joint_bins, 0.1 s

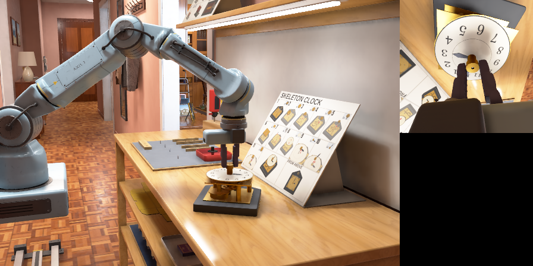R joints 14 49 -26 76 3 70 32, 599 -295 113, 0 -1 -100, -100 10 0, 19. Torso joints 503. Base. Camera 180 -1253 387, 32 93 -19, 95 -32 0

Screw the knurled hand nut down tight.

123 131 117 128 137 132 162 0 128 128 128 128
